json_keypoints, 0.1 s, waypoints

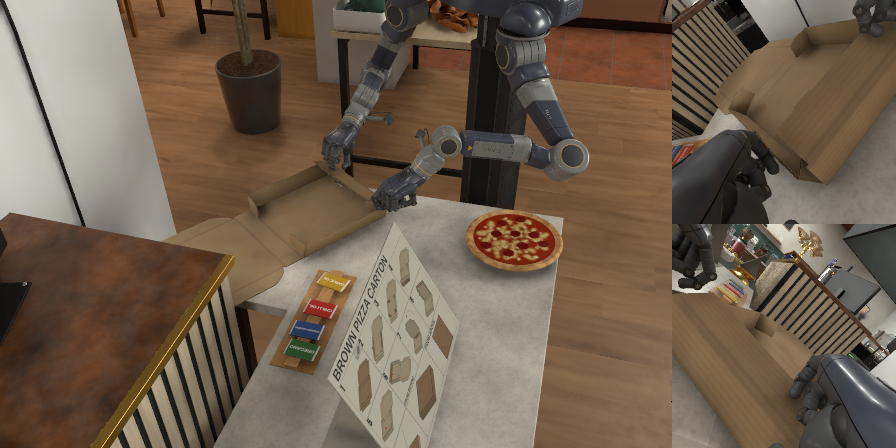R 466 -82 50, 42 13 -90, 83 34 44, 29, tips 16 16 107, 16 77 107, 6 44 74, -10 40 66, -21 39 59. L 468 155 46, 5 -8 -100, -91 41 -8, 30, tips 16 -16 107, 16 -78 107, 6 -43 74, -10 -40 66, -22 -39 60. Base. Camera 1433 1200 1121, -47 -63 -62, -78 63 -5
{"right": {"points": [415.7, -97.4, 158.3, 445.2, -90.0, 39.7, 486.1, -73.2, 61.1], "thumb": [16.2, 16.4, 106.9], "index": [16.0, 77.3, 107.2], "middle": [6.2, 43.6, 74.4], "ring": [-10.0, 40.1, 65.9], "little": [-21.3, 39.0, 59.5]}, "left": {"points": [462.5, 164.2, 165.0, 445.5, 165.1, 43.6, 490.9, 144.7, 47.4], "thumb": [16.2, -15.7, 107.0], "index": [16.1, -78.0, 107.1], "middle": [6.1, -43.3, 74.3], "ring": [-9.8, -40.4, 65.9], "little": [-21.7, -39.0, 59.6]}, "base": [0.0, 0.0, 0.000]}

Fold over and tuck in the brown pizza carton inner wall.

{"right": {"points": [419.1, -98.6, 155.0, 445.4, -91.7, 35.4, 487.8, -74.7, 56.4], "thumb": [15.8, 16.5, 106.9], "index": [15.3, 79.3, 109.1], "middle": [5.9, 43.7, 74.5], "ring": [-10.1, 41.0, 66.0], "little": [-21.4, 38.9, 60.2]}, "left": {"points": [462.9, 165.2, 162.4, 445.0, 166.4, 41.2, 490.5, 146.0, 44.6], "thumb": [16.3, -15.8, 106.9], "index": [15.9, -77.5, 107.5], "middle": [6.6, -43.4, 74.4], "ring": [-9.9, -40.0, 65.9], "little": [-21.4, -39.0, 60.0]}, "base": [-0.4, 0.0, 0.000]}
